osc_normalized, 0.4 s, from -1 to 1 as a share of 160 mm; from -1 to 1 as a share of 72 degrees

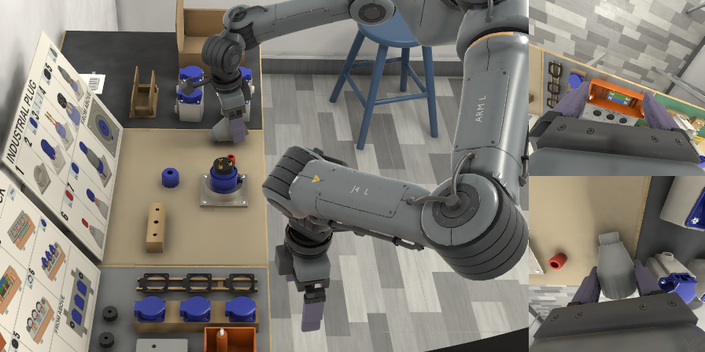R 270 -380 29, -15 -1 -99, 6 -100 0, 57. L 290 290 212, 0 0 -100, 0 100 0, 94. Base. Camera 573 1152 1271, -18 -73 -66, -98 21 3

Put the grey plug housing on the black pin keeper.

[0.013, 0.026, 0.350, 0.002, -0.035, 0.001, 0.00, 0.000, 0.000, 0.000, 0.000, 0.000, 0.000, -1.00, 0.000, 0.000, 0.000]
